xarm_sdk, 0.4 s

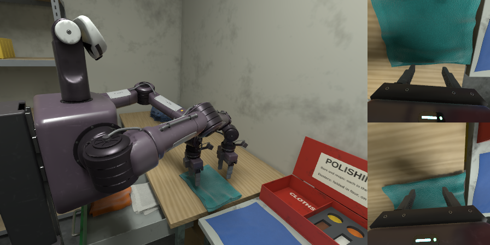R 638 -78 893, -4 1 -100, -29 -96 0, 70. L 482 -31 892, 8 -2 -100, -29 -96 -1, 70. Base. Camera -21 -593 1441, 57 74 -34, 80 -60 3
right.set_servo_cartesian([638.0, -77.8, 893.2, 179.9, 2.2, -17.1])
right.set_gripper_position(539)
left.set_servo_cartesian([481.6, -31.3, 891.9, -179.7, -4.7, -17.0])
left.set_gripper_position(540)
base.move(0.0, 0.0, 0.0)

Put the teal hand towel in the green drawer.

right.set_servo_cartesian([637.9, -72.5, 889.0, 180.0, 2.4, -14.4])
left.set_servo_cartesian([488.2, -37.5, 889.1, -179.7, -5.9, -14.3])
base.move(0.0, 0.1, 0.0)
